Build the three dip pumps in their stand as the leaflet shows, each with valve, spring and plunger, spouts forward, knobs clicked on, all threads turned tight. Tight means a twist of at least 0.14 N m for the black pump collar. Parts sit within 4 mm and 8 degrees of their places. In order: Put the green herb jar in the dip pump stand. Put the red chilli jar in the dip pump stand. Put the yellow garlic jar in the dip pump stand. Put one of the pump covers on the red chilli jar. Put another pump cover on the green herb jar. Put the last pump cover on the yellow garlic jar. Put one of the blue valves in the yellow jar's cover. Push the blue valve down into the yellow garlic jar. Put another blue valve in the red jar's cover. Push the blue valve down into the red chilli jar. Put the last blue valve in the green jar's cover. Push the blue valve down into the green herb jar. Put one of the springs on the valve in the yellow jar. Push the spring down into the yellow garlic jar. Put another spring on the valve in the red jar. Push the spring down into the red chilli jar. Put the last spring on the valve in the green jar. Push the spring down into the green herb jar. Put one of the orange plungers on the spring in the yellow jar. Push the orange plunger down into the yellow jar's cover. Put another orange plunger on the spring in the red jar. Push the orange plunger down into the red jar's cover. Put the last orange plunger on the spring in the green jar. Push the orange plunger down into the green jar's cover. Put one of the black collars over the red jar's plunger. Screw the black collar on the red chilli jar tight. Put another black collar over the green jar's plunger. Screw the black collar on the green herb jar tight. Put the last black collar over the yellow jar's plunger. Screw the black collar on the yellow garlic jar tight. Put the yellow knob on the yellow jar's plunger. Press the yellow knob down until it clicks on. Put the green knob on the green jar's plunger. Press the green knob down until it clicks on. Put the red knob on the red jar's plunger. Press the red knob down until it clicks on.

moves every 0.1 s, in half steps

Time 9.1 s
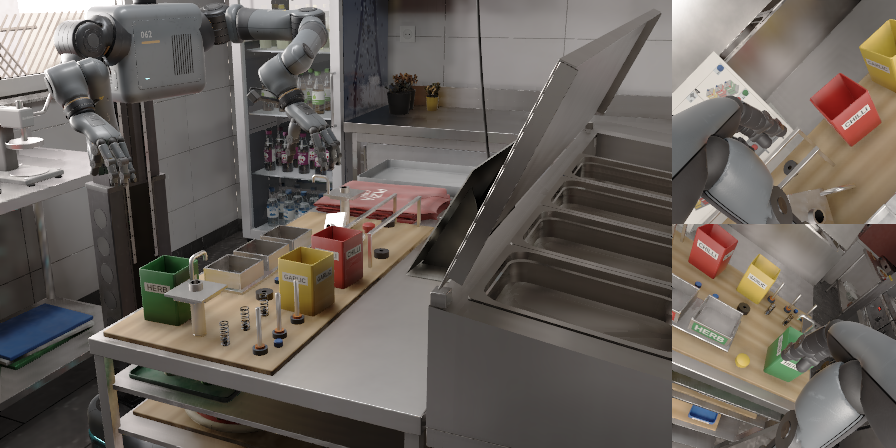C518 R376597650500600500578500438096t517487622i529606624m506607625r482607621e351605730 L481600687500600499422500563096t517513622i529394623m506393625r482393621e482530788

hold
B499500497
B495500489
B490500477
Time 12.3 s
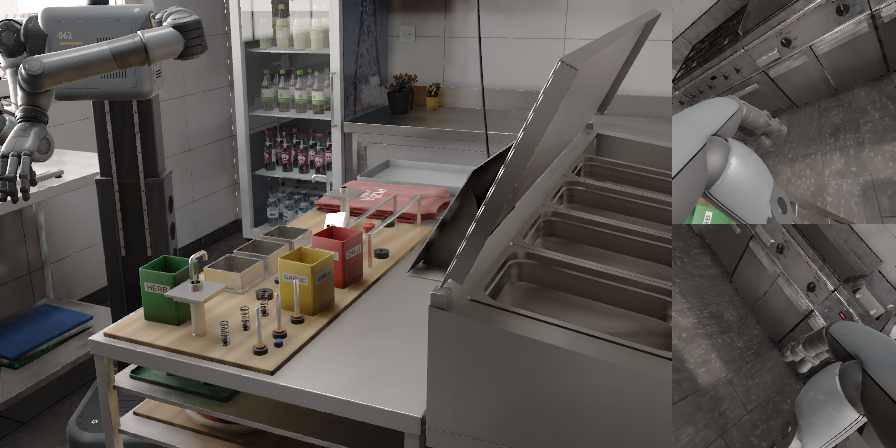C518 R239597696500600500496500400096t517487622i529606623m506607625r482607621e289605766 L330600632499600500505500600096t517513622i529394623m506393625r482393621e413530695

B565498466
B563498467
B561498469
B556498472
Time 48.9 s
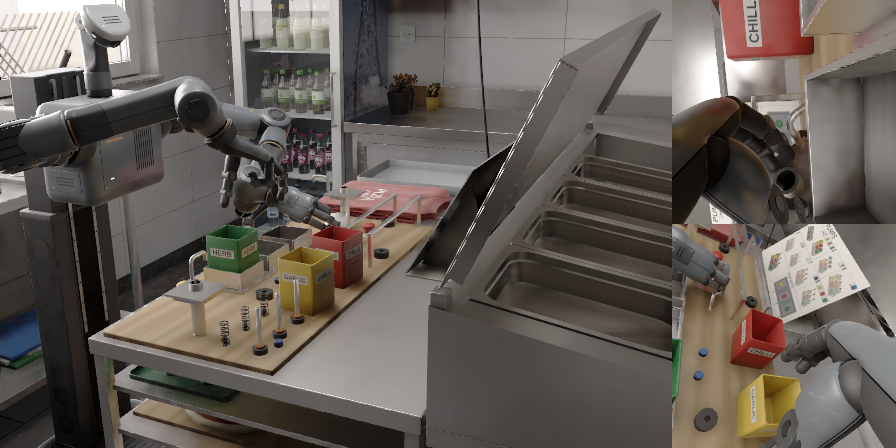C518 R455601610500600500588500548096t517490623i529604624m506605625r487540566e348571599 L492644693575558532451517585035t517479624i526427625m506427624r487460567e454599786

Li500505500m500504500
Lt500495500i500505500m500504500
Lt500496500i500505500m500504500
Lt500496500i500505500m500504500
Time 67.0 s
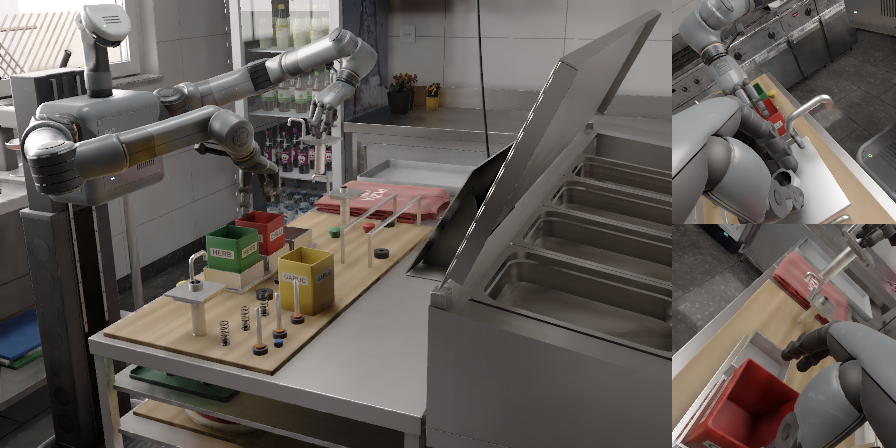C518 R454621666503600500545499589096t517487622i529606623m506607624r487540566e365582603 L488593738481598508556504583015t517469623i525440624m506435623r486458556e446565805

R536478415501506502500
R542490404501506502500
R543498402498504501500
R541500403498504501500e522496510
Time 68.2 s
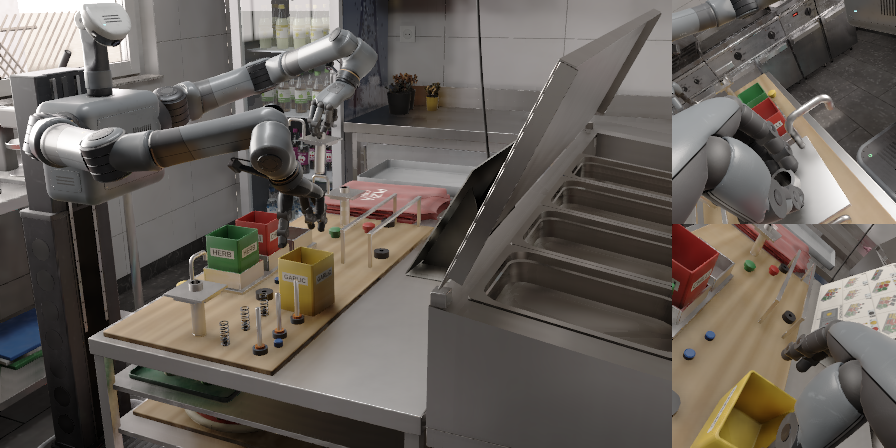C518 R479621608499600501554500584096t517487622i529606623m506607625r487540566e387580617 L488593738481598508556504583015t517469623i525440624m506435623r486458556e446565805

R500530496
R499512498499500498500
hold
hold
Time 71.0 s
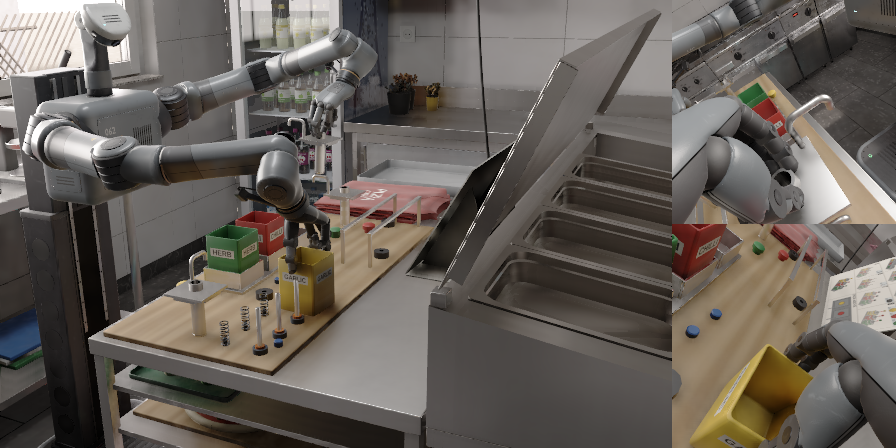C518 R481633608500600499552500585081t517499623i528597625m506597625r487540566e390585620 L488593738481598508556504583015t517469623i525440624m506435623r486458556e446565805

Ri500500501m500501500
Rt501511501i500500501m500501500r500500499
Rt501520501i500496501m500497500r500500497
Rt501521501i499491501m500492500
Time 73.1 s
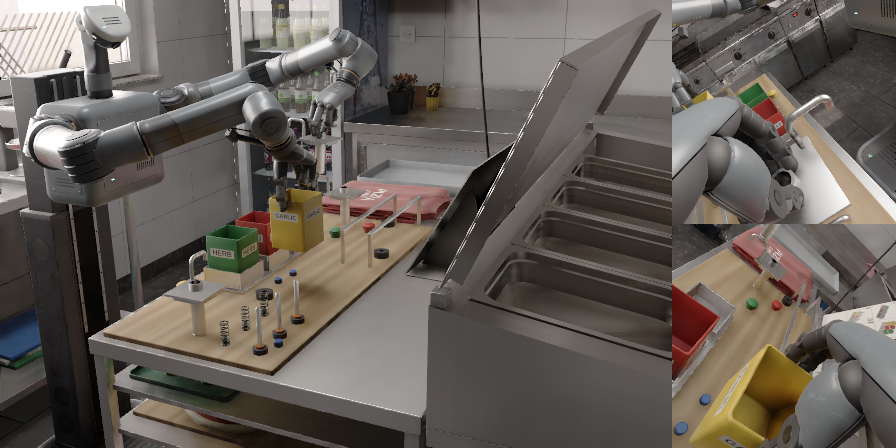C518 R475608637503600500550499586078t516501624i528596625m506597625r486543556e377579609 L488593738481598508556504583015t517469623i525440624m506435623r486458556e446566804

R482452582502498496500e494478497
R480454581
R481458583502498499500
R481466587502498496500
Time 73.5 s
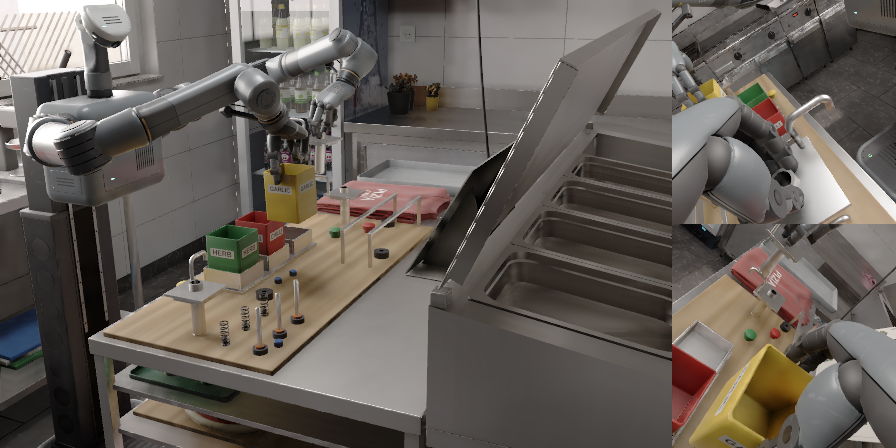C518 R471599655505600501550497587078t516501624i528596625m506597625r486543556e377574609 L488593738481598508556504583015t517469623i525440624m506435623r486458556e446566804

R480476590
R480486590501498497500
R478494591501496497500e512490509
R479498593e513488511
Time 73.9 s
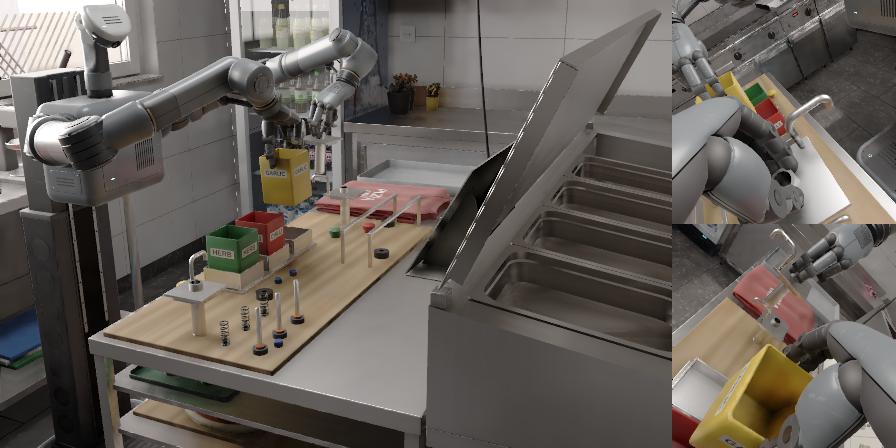C518 R467596675508600501548495588078t516501624i528596625m506597625r486543556e379572611 L488593738481598508556504583015t517469623i525440624m506435623r486458556e446566804

R480508590502498496500e516496512
R481532580502498496500e515508510
R485552562502498496500
R491572533
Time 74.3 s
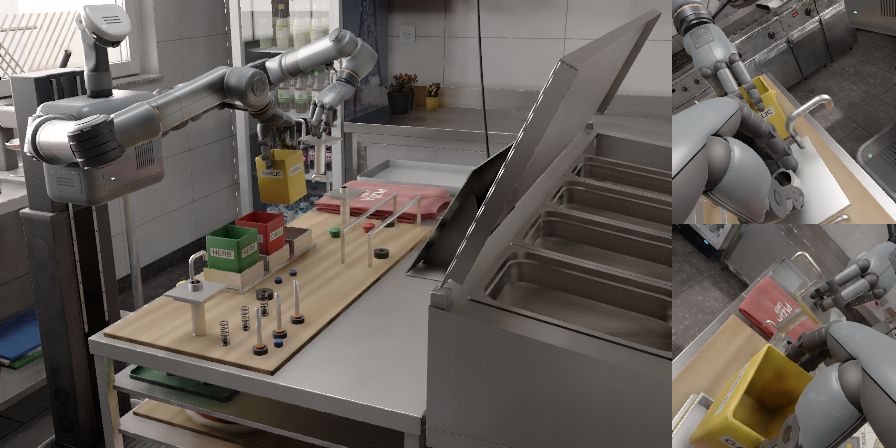C518 R463602692510600502547494588078t516501624i528596625m506597625r486543556e382573613 L488593738481598508556504583015t517469623i525440624m506435623r486458556e446566805

R498578508501498497500
R500566500
R497544499t503521500
R498520501
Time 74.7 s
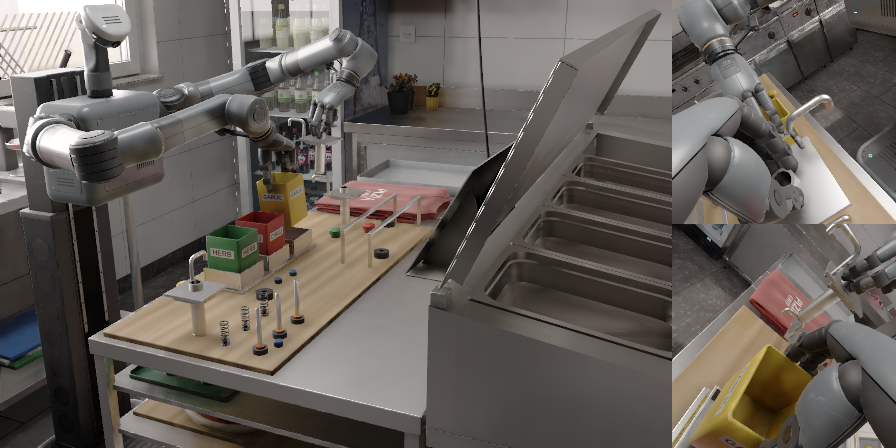C518 R463616693511599503546493589078t516501624i528596625m506597625r486543556e381580612 L488593738481598508556504583015t517469623i525440624m506435623r486458556e446566805

hold
hold
hold
R499500498
R499504498501500497500
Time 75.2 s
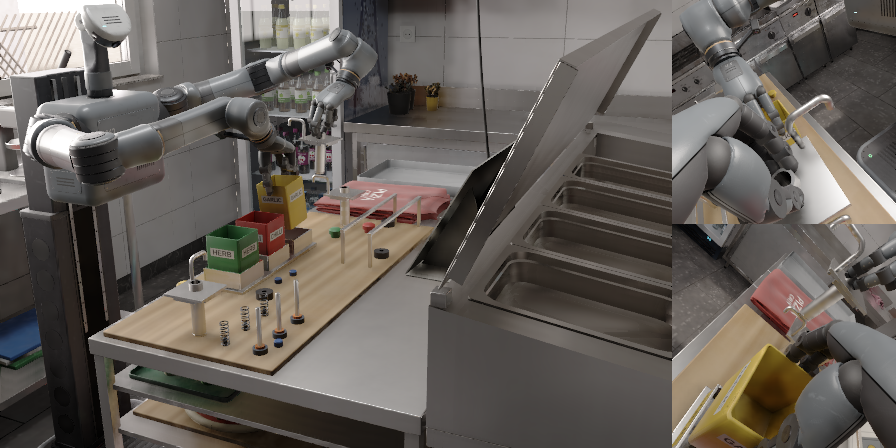C518 R463617693511599503546493589078t517501624i528596625m506596625r486543556e381581612 L488593738481598508556504583015t517469623i525440624m506435623r486458556e446566805

R499508498500498496500
R499510498
R500510500
R498510501499500498500
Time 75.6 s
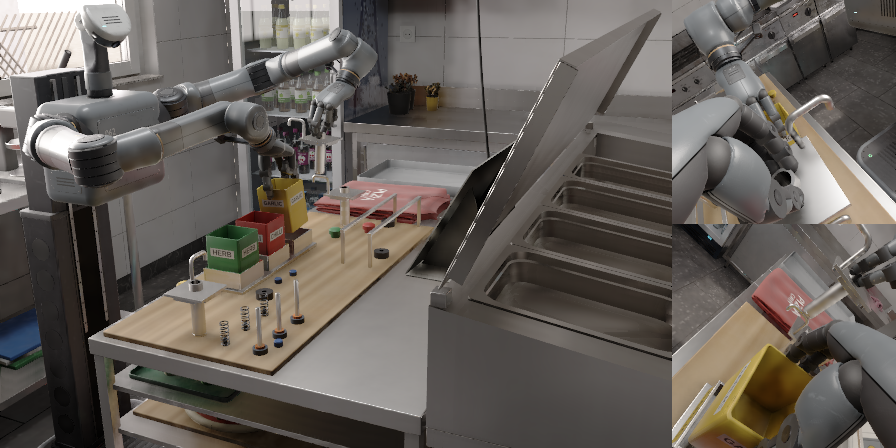C518 R463619693513599503545492589078t517501624i528596625m506596625r486543556e381582612 L488593738481598508556504583015t517469623i525440624m506435623r486458556e446566805

R498510501t500522500
R498510501
R498510501
R496508498e495496496
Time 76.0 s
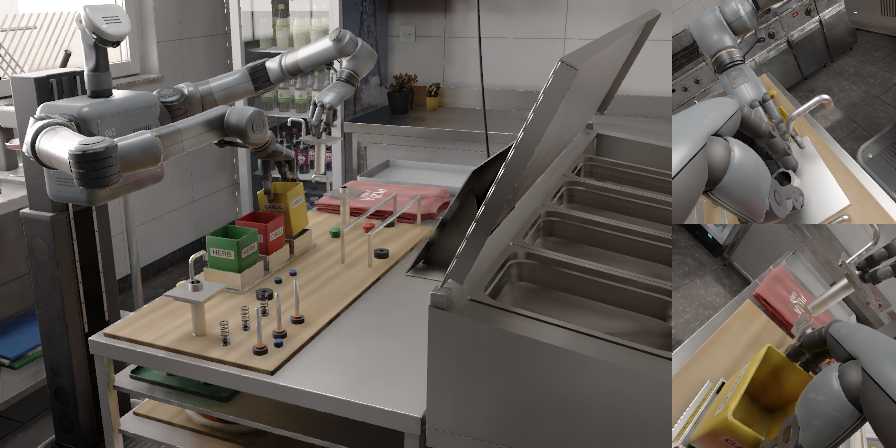C518 R463622693513599502545492589078t516501624i528596625m506596625r486543556e381583611 L488593738481598508556504583015t517469623i525440624m506435623r486458556e446566805

R494506497
R492504498
R492504498
R496506498
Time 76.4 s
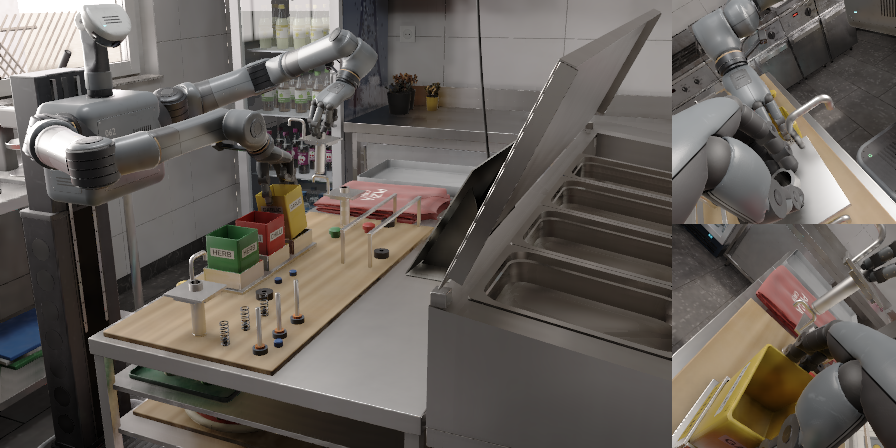C518 R462623693513599502545492589078t516501624i528596625m506597625r486543556e379583611 L488593738481598508556504583015t517469623i525440624m506435623r486458556e446566805

R500510500499500503500
R503512501
R504510500498500504500
R505508501499500505500
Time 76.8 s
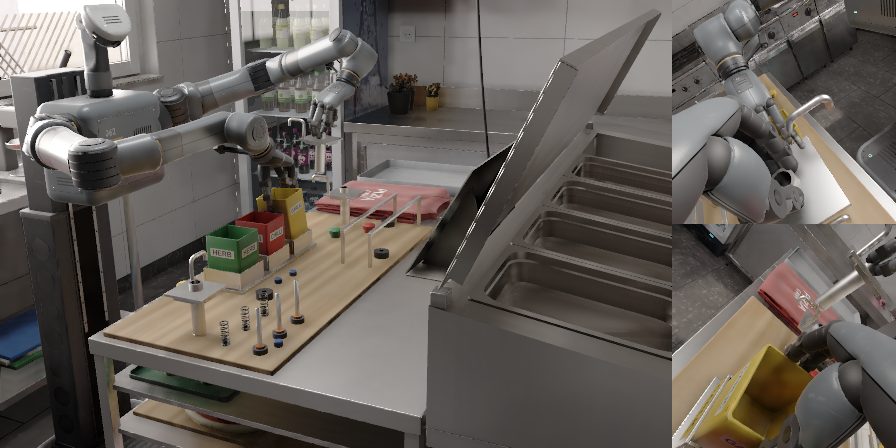C518 R463625693512599502545493589078t516501624i528597625m506597625r486543556e381583611 L488593738481598508556504583015t517469623i525440624m506435623r486458556e446566805

R505506501499500505500
R505508501499500505500
R506508503497498506500
R506508503
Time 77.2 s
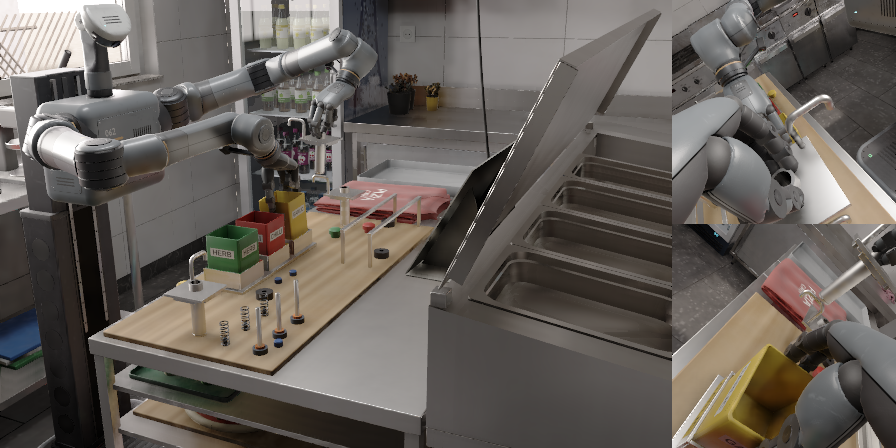C518 R464627693507600501545496589078t516501624i528596625m506597625r486543556e383584614 L488593738481598508556504583015t517469623i525440624m506435623r486458556e446566805

R505508501498500504500
R505508501498500504500t503521500i500489502m499490500
R504506502498500504500
R501508502499500503500
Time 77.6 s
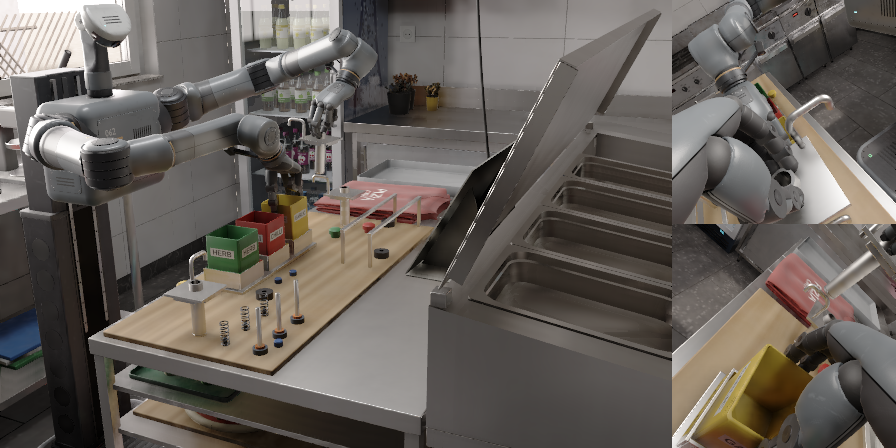C518 R465629694504600499545499590079t517501624i528597625m506597625r486543556e386584615 L488593738481598508556504583015t517469623i525440624m506435623r486458556e446566805

R500508500
R498510501 Li500510496m500516492
R498510501
R500508500
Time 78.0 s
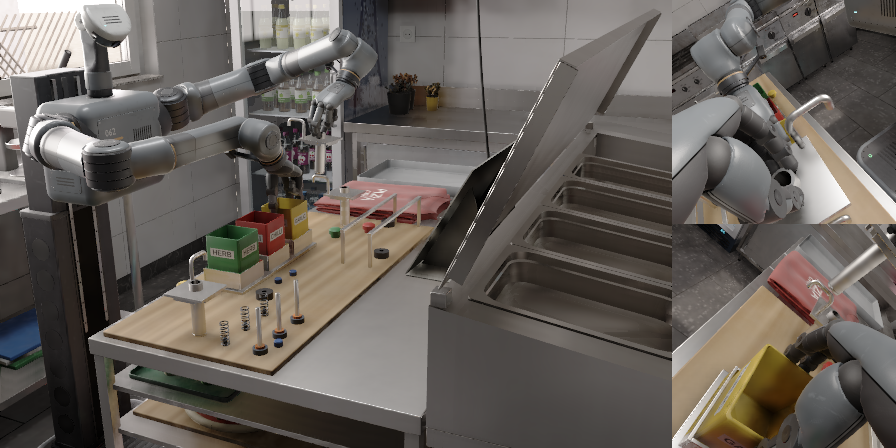C518 R465632694503600499545499589079t517501624i528597625m506596625r486543556e386585616 L488593738481598508556504583015t517469623i525439624m506435623r486458556e446566805

R499504498
R497504499
hold
Rt501521500i500489501m499490500
R499498498
hold
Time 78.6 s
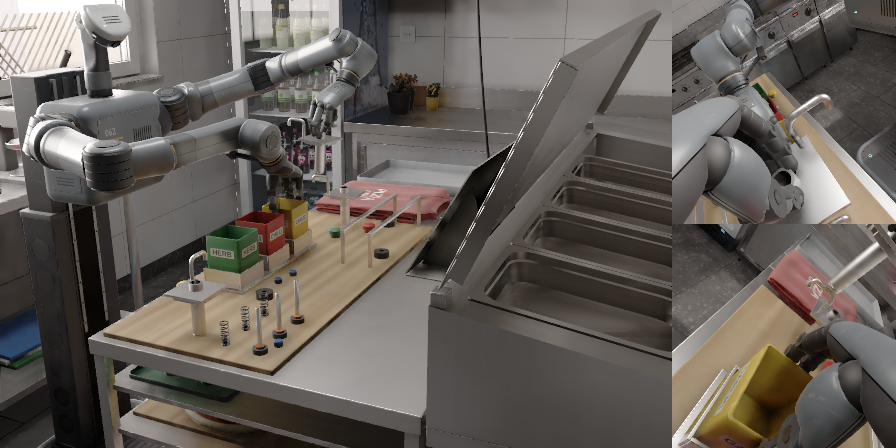C518 R466632694503600499545499589078t517501624i528596625m506597625r486543556e386585616 L488593738481598508556504583015t517469623i525439624m506435623r486458556e446566805

hold
R498500501
Rt501517500i500492501m499492500
Rt500506500i500497500m500497500
Rt500499500i500501500m500501500
Rt500499500
Rt500499500i500502500m500502500
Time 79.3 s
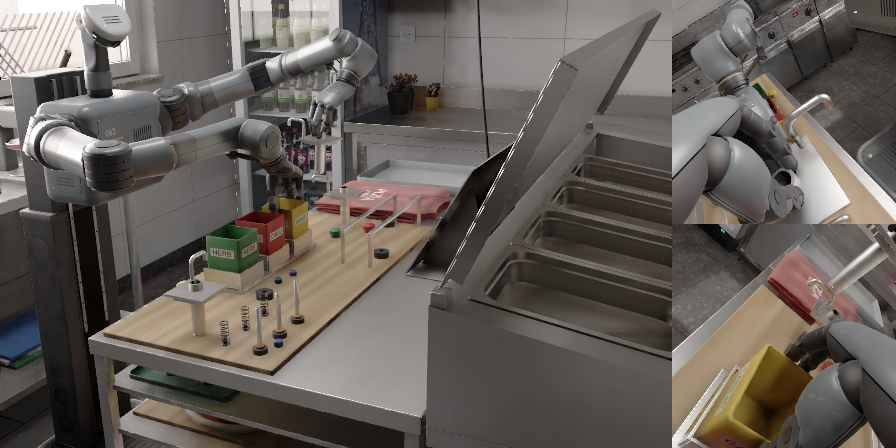C518 R466632694503600499545499589082t516499623i528598624m506598625r486543556e386585616 L488593738481598508556504583015t517469623i525439624m506435623r486458556e446566805

Rt500498500i500502500m500502500
Rt500495500i500505500m500505500r500500501
Rt501491499i501506499m500507500r500499505
Rm500505500r500497506
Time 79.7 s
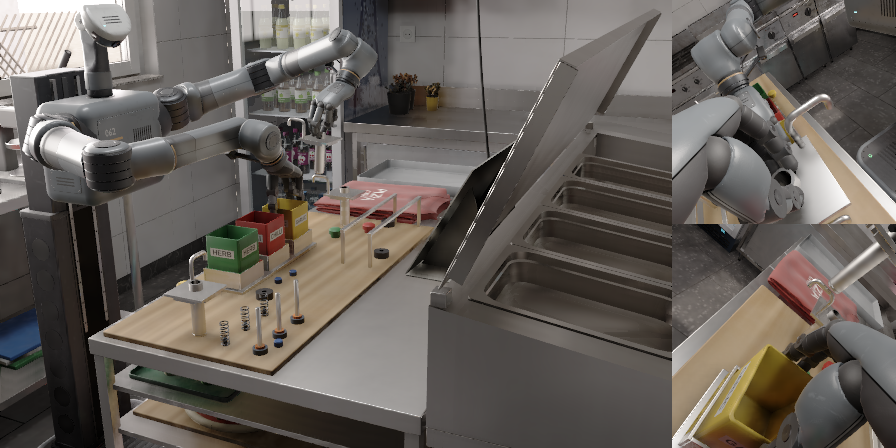C518 R466632694503600499545499589095t516492623i529604624m506604625r487542559e386585616 L488593738481598508556504583015t517469623i525439624m506435623r486458556e446566805

Ri500501500m500502500r500498507
Rr500499505
Rr500500504
hold
hold
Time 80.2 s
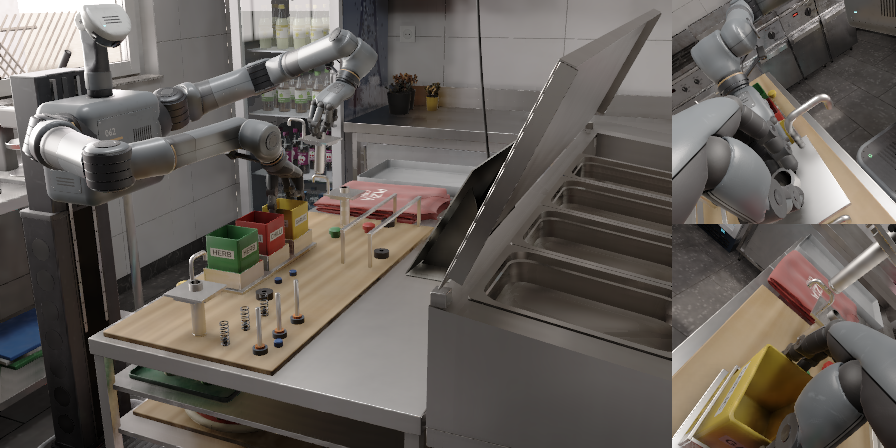C518 R466632694503600499545499589096t517490622i529605624m506605625r487540566e386585616 L488593738481598508556504583015t517469623i525439624m506435623r486458556e446566805

Rr500500501
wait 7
R500484500 L493498488
R497464499500502500500 L485498474
R495440491500504500500 L477498456
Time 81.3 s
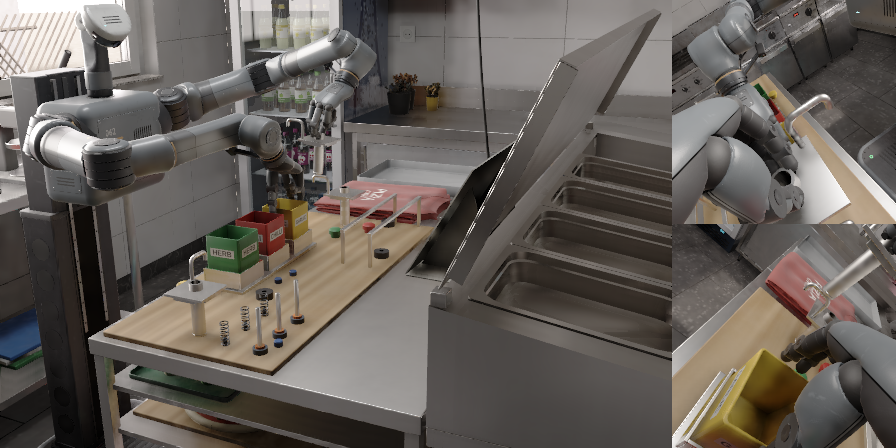C518 R466628694503600499545499589096t517490622i529605624m506605625r487540567e386584616 L487593735481598508556504583015t517469623i525439624m506435623r486458556e446566804

R493424479500508500500 L468498440499498498500
R485436449501512502500 L460498426
R475460420501516502500e445476460 L456496419501498497500
R470478404501516502500e430484455 L456496415501498497500
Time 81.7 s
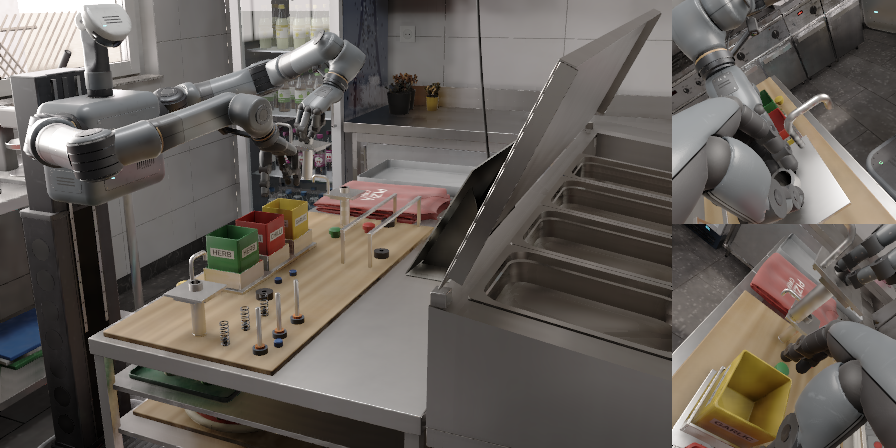C518 R463616684503600499553499585096t517490622i529605624m506605625r487540567e379578610 L479593721482598508555504584015t517469623i525439624m506435623r486458556e449566800

R471484401500514500500e430488459 L456498415499498498500e511492471
R471488401500514500500e433490467 L457498416499498498500
R472488403501514502500e430490471 L458498418499498498500
R470486404499514503500 L456498419499498498500
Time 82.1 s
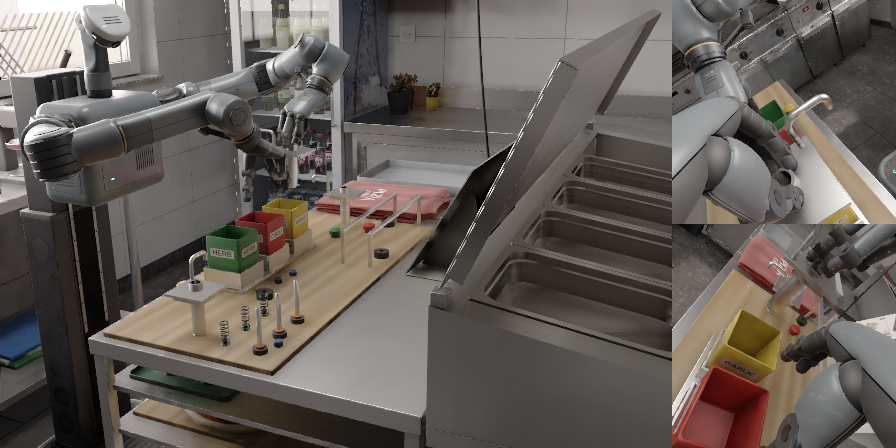C518 R456613662503600500562499579096t517490622i529605624m506605625r487540567e363576602 L469593702483598507554503584015t517469623i525439624m506435623r486458556e452565792

R472486403499514503500 L455498417498498497500
R472488403501514502500 L457498416498496497500
R471488401500514500500 L457500416e511496447
R469486402498514501500 L458504418499498498500e507490448
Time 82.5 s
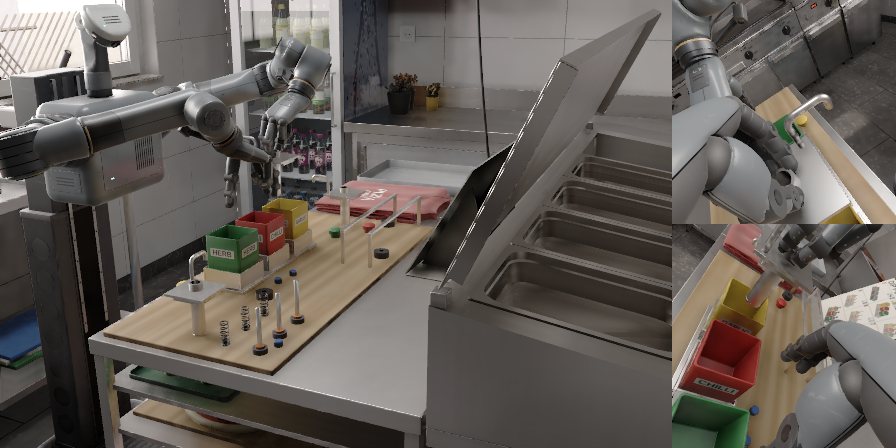C518 R450610641502600500570499572096t517490622i529605624m506605625r487540567e349574599 L460593684485599507552502585015t517469623i525439624m506435623r486458556e455564781

R470486404499516503500 L458512423498498497500
R472486403501516502500 L463534436
R472488403500514500500e459484501 L475556452499498498500
R472488403498514501500e464484502 L488576475499496498500
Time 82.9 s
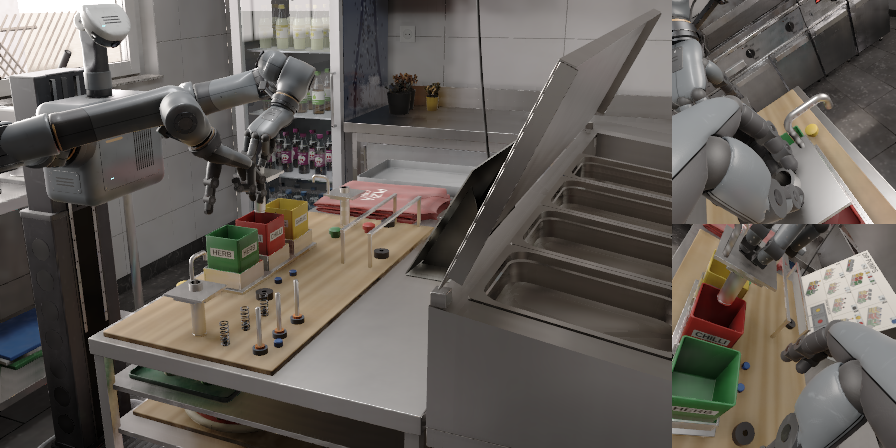C518 R443607619501600500578499563096t517490622i529605624m506605625r487540567e338571598 L452600669486599506551502586015t517469623i525439624m506435623r486458556e456565771

R473486405499514503500e471488503 L497582495
R471486406501514502500e476492502 L500570504
R471486406500514500500e479492503 L500546504
R471488406500514500500 L498522501
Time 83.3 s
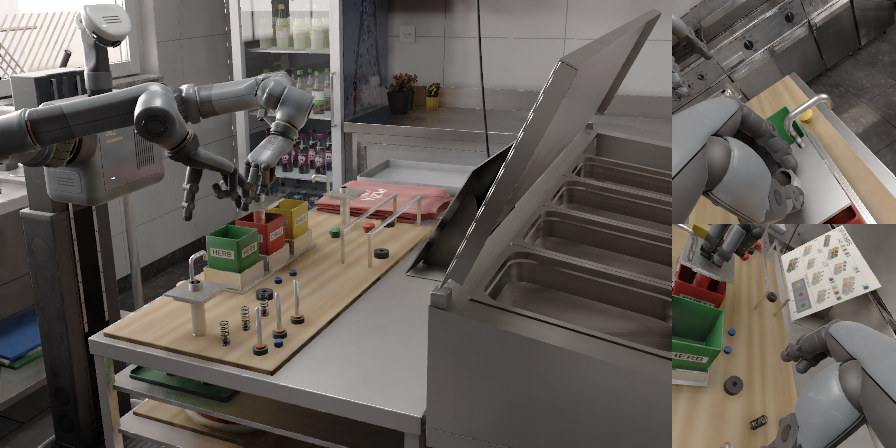C518 R437604599501600500584499554096t517490622i529605624m506605625r487540567e332569599 L452615668486599506550502587015t517469623i525439624m506435623r486458556e457571772

R473488412498514501500
R479490431499510503500 L500498500
R485494453501508502500
R494496478500504500500
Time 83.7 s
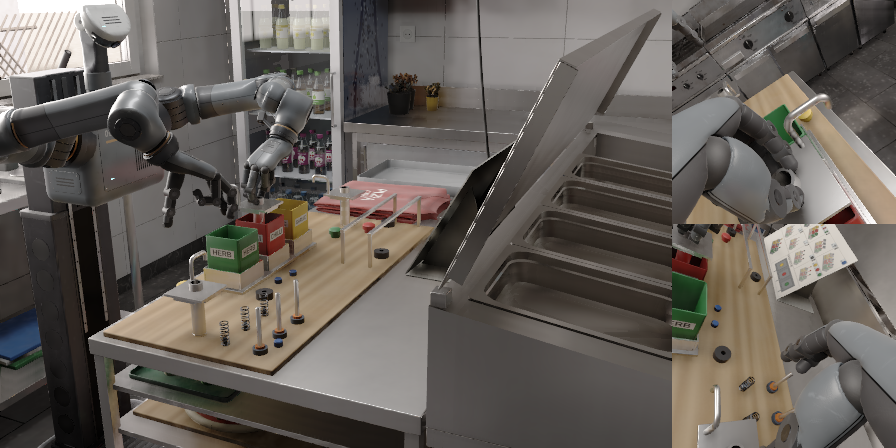C518 R433602583500600501588500548096t517490622i529605624m506605625r487540567e331569599 L452616668487599506550502587015t517469623i525439624m506435623r486458556e457571772

R499498494 Lt502471488
hold
hold
hold
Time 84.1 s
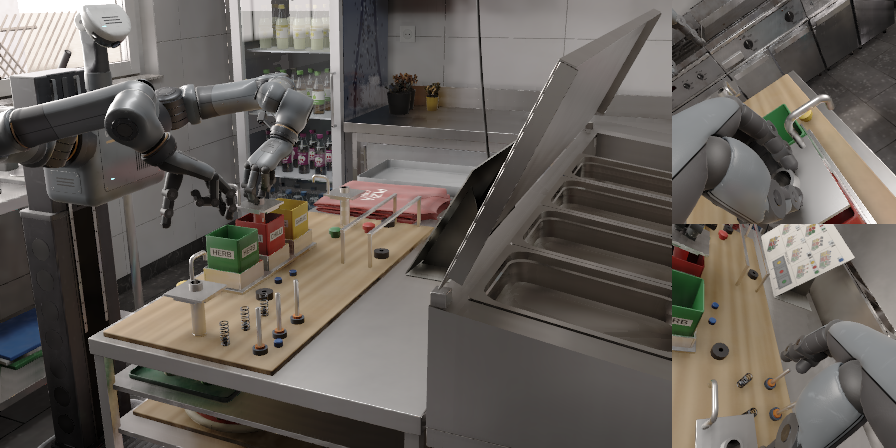C518 R433602582500600500588500547096t517490622i529605624m506605625r487540567e331569599 L452616668486599506550502587015t516468623i525439624m506435624r486458556e457572772

hold
hold
R499500503
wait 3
L500500500
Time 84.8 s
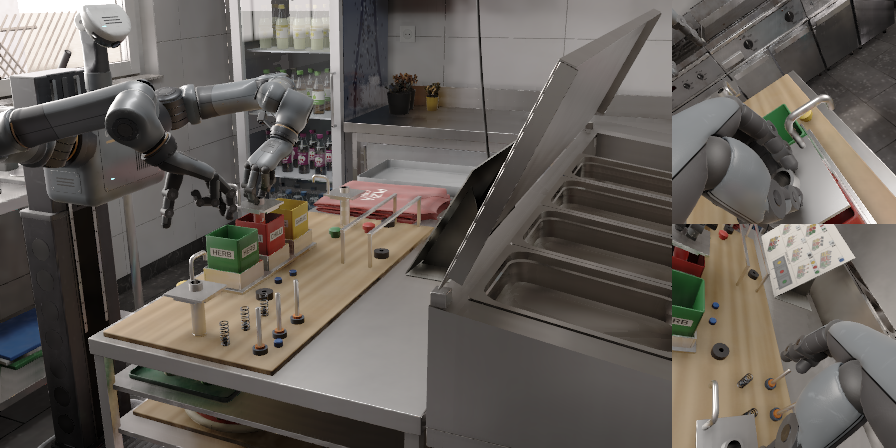C518 R433602582500600500588500547096t517490622i529605624m506605625r487540567e331569599 L452616668487599506550502587015t516468623i525439624m506435624r486458556e457571772

L499506503499498498500
L499508503499496498500
L499508503
L499508503499498498500t505471488i500510497m500517492
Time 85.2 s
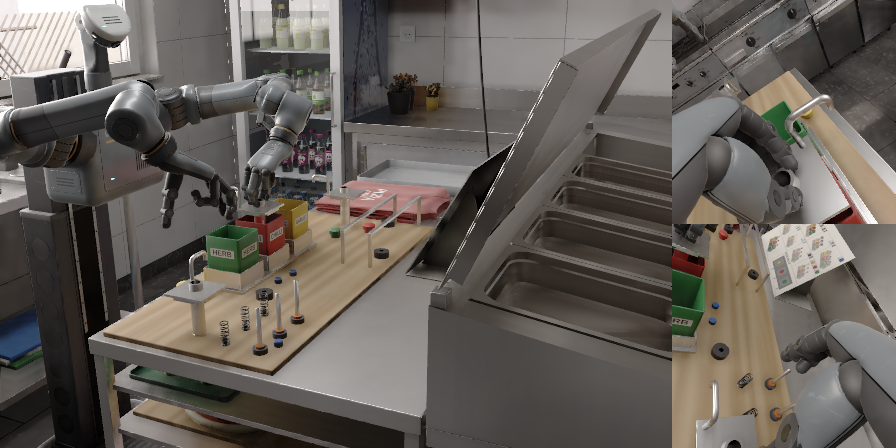C518 R433602582500600500588500547096t517490622i529605624m506605625r487540567e331569599 L452618669487599505549502587015t516468623i525439624m506435624r486458556e457572773

L499510503497496499500
L498508501
L498508501
L498510501
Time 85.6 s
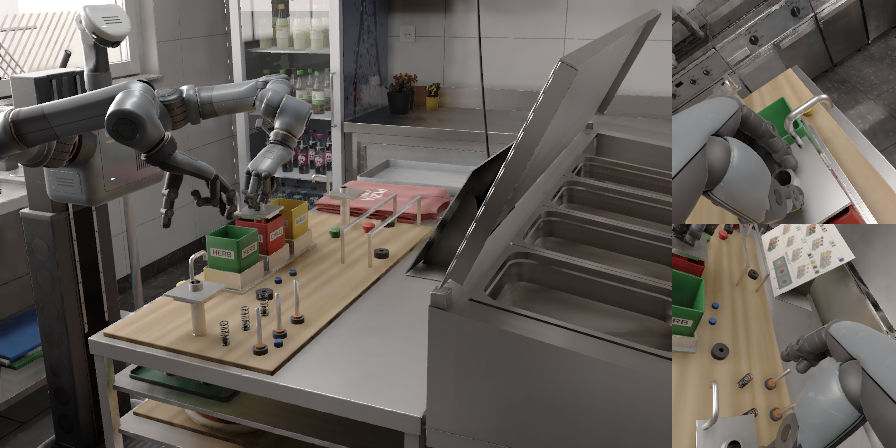C518 R433602582500600500588500547096t517490622i529605624m506605625r487540567e331569599 L452620669487599504547503588015t517468623i525439624m506435624r486458556e457573775

L498510501
L500508500
L500508500
L498508501
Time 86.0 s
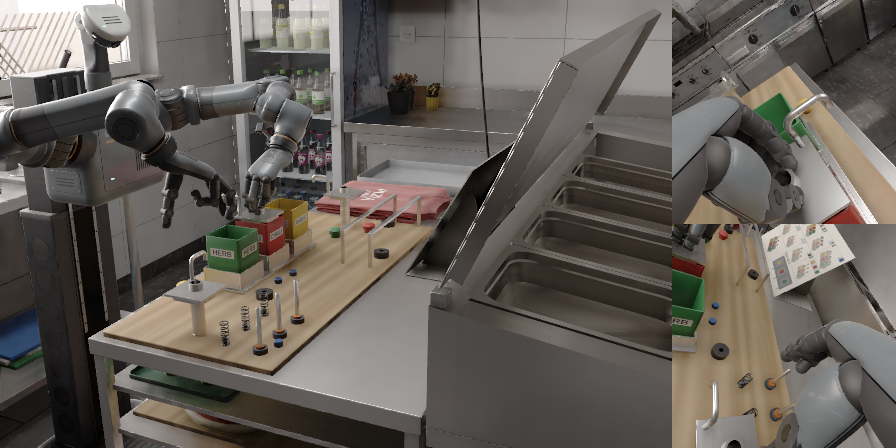C518 R433602582500600500588500547096t517490622i529605624m506605625r487540567e331569599 L452623669487599504547503588015t517468623i525439624m506435624r486458556e457574775

L498510501
L500506500e500496500
L500498500
hold
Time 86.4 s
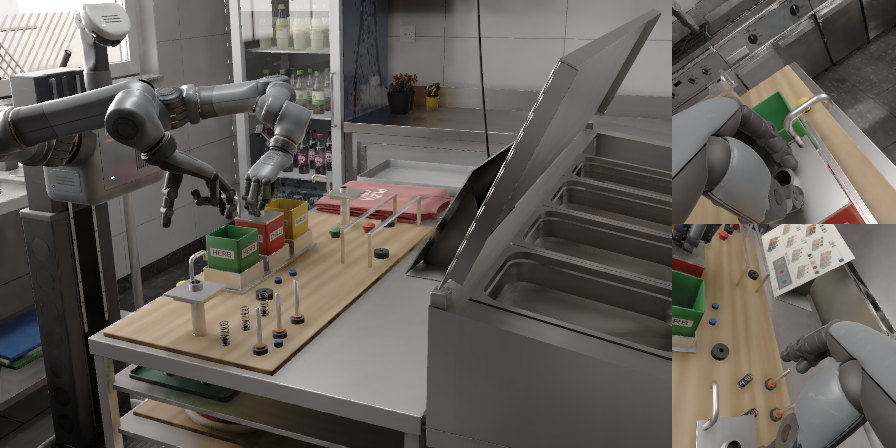C518 R433602583500600500588500547096t517490622i529605624m506605625r487540567e331568599 L452623669487599503547503588015t517468623i525439624m506435623r486458556e457574775

hold
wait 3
L498500501t502477491i500509497m500514494
Lt501491497i500503499m500505498
Lt500501500i500499500m500499500
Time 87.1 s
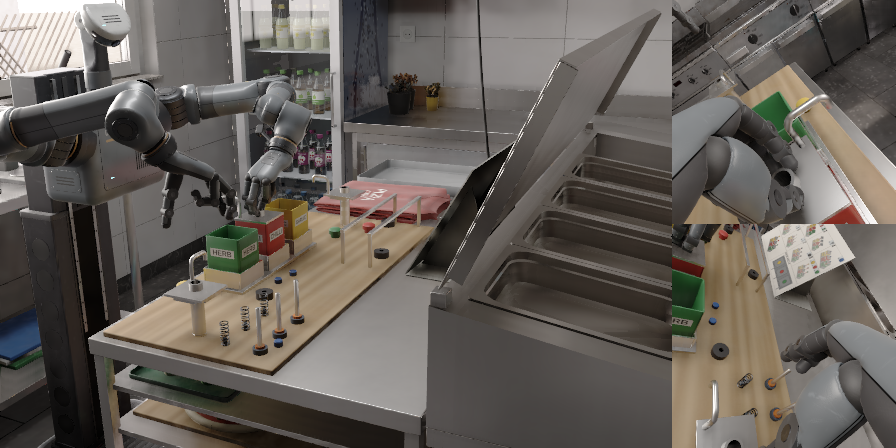C518 R433602582500600500588500547096t517490622i529605624m506605625r487540567e331568599 L452623669487599503547503588017t517469623i525438624m506434624r486458556e457574775

Lt500501500m500499500
Lt500501500i500498500m500498500
Lt500501500i500498500m500498500
Lt500506500i501494500m500495500r500500501
Lt500510500i501491500m500491500r500501505
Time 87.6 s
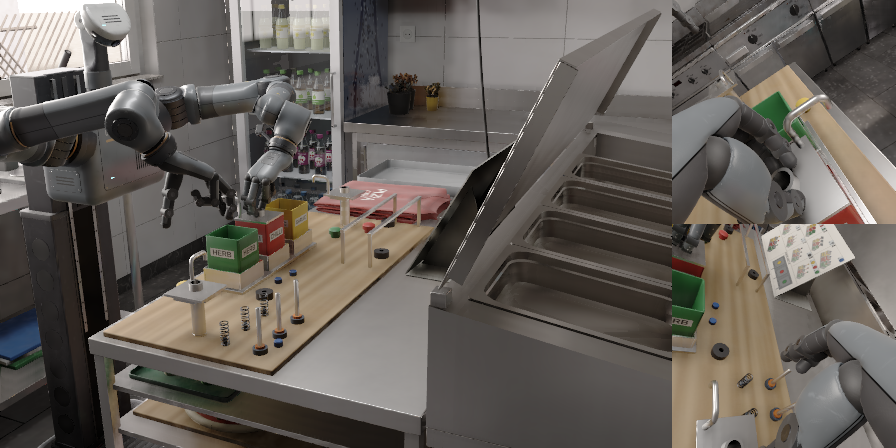C518 R433602582500600500588500547096t517490622i529605624m506605625r487540567e331568599 L452623669487599504547503588026t517474623i525434624m506430624r486458557e457574775

Lt500508500m500494500r500502507
Lt500504500m500498501r500502507
Lm500502501r500501505
Lr500500504
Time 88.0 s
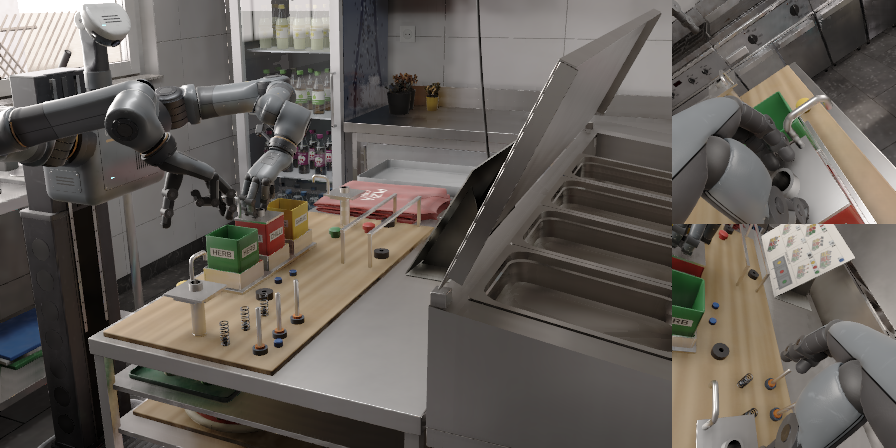C518 R433602582500600500588500547096t517490622i529605624m506605625r487540567e331568599 L451623669487599503547503588037t517480623i526427624m506426625r487460565e457574775

Lm500502500
L503498501
L503496501
L500496500
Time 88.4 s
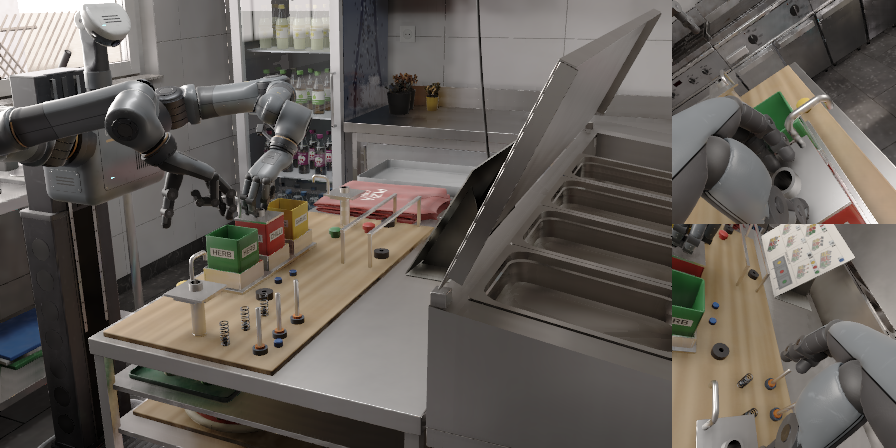C518 R433602582500600500588500547096t517490622i529605624m506605625r487540567e331568599 L452623669487599503547503588036t517480623i526427624m506427625r487460567e457573775

hold
hold
R499508498500506500500t500506501i500498501m500498500 L500480500
R497518495500514500500t500512501i499493501m500493500 L501458502502498499500
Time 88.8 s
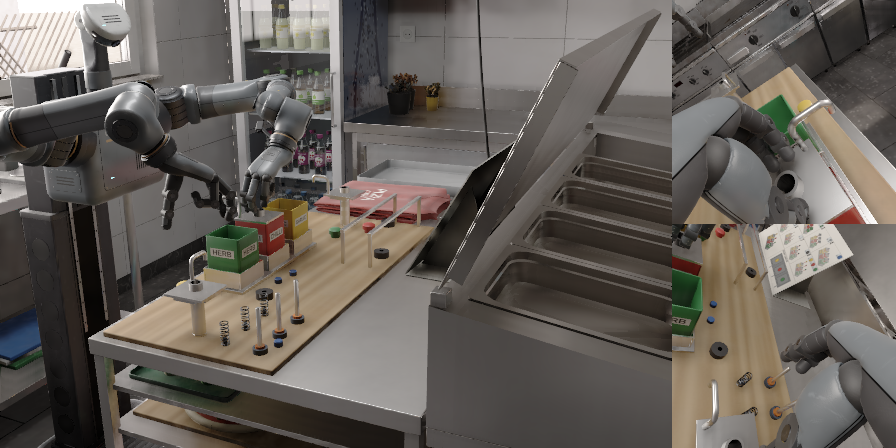C518 R433603582500600500590500544094t517493623i529603624m506604625r487540567e331568599 L452620669487599504547503588036t517480623i526427624m506427625r487460567e457573775

R493530492500522500500t500515501i499488501m500488500 L504434507501492497500
R492540491500528500500t500513500i499488500m500488500 L509424516501488497500
R491546489500532500500t500512500i499490499m500488500 L529438543501484497500
R493550488500534500500t500513500i499491500m500488500 L550464571500480496500
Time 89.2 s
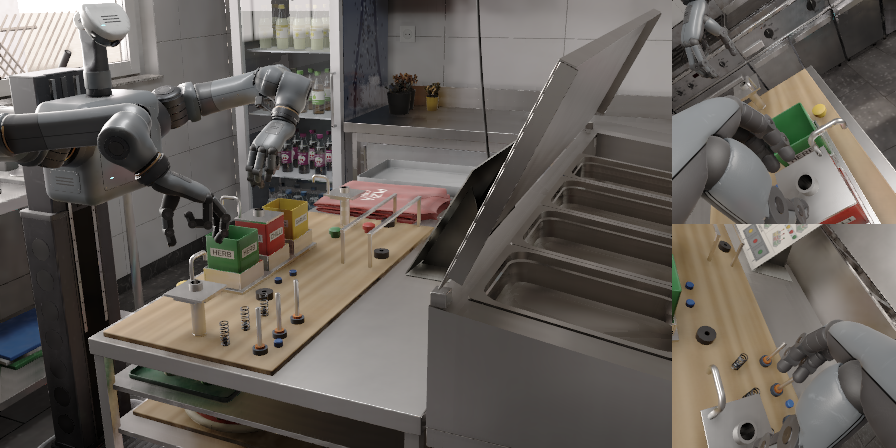C518 R431612579500600501597500524063t517509624i527588625m506589625r487540567e325568600 L456607675490599503538501593036t517480623i526427624m506427625r487460567e456567780

R497552490500532500500i499489500m500488500 L562482584500478496500
R496554493498528501500t500502500i499493500m500492500 L563490586500478496500e472488576
R497550495498516501500t500505500i500499500m500500499r500500499 L559494583501480497500e470488568
R497542495499506498500t500499500i500499500m500498500r500501500 L558492582501480497500e470492561
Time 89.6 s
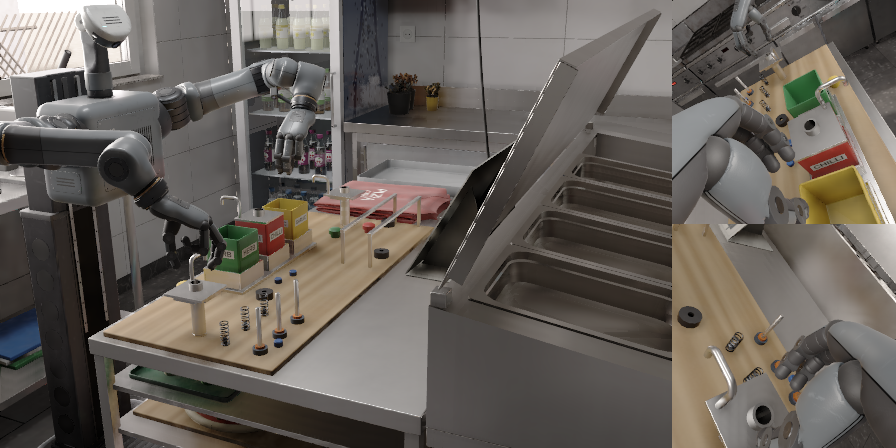C518 R430623578500600500600500507048t517517624i527581625m506581624r487540566e322569601 L470604694492600501522501598036t517480623i526427624m506427625r487460567e450565797

R499524498r500501500 L561492583501480495500e468494560
Rt500506499i499494499m500494499r500500499 L560494585501480495500e466492554
Rt500501500i500498500m500498500r500499500 L560494585501480497500
Rt500502500i500499500m500499500 L560492585501480497500
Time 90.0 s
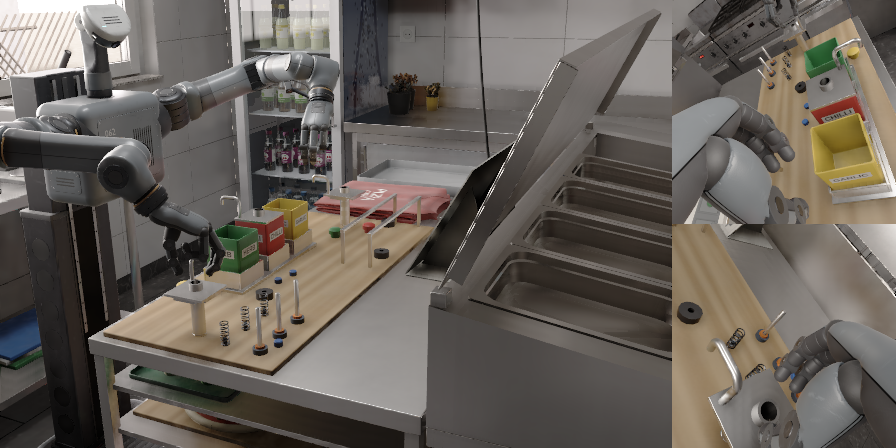C518 R430625578500600500600500507042t517519623i526578625m506577624r487540566e321569601 L483603712495600500507500600036t517480623i526427624m506427625r487460567e443564809

Rt500508499i500495500m500495500r500500499 L562492584501480495500
Rt500499500i500498500m500499500r500500501 L561494582501480495500
L558494582501480495500
Rr500500501 L554494578501482495500
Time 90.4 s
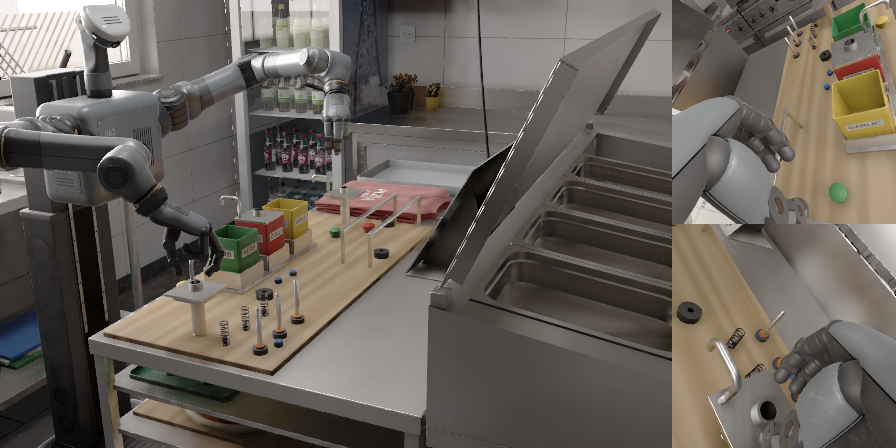C518 R430625578500600500600500507040t517519623i526576625m506576624r487540567e321569601 L497601730499600500492500600036t517480623i526427624m506427625r487460567e437563816

L544494560501486497500
L530496540501490497500
L515498519
L503498505500498500500
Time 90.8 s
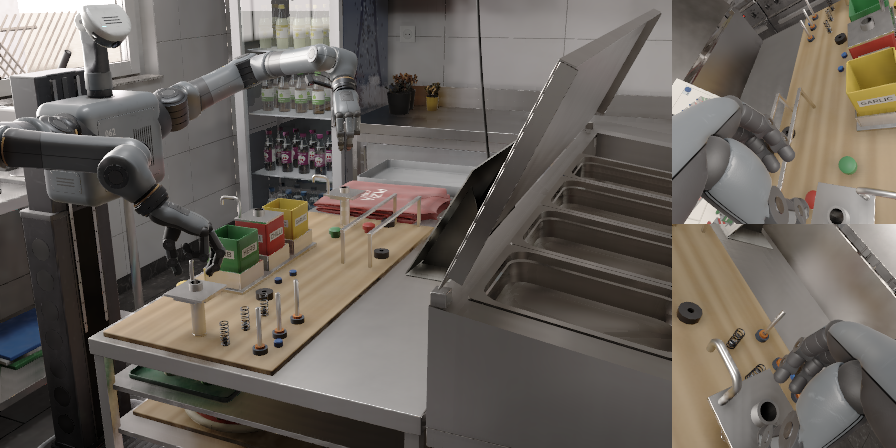C518 R430625578500600500600500507041t517518624i526576625m506576624r487540567e321569601 L502601738501600500486500599036t517480623i526427624m506427625r487460567e434563818

hold
L500500500
R500502500
R500510500
R502522499501502502500
